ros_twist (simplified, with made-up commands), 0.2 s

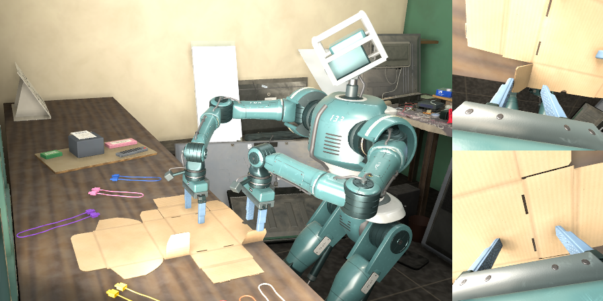R 518 -113 815, 0 0 -100, 2 -100 0, 110. L 419 127 878, 1 -8 -100, 1 -100 8, 57. Base. Camera 1026 1261 1516, -39 -87 -31, -92 40 3

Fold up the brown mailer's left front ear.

right_twist: {linear: {x: 0.000, y: 0.000, z: 0.000}, angular: {x: 0.00, y: 0.00, z: 0.00}}
right_gripper: {position: 0.110}
left_twist: {linear: {x: 0.001, y: -0.135, z: 0.050}, angular: {x: -0.24, y: -0.02, z: 0.03}}
left_gripper: {position: 0.055}
cmd_vel: {linear: {x: 0.000, y: 0.000}, angular: {z: 0.00}}
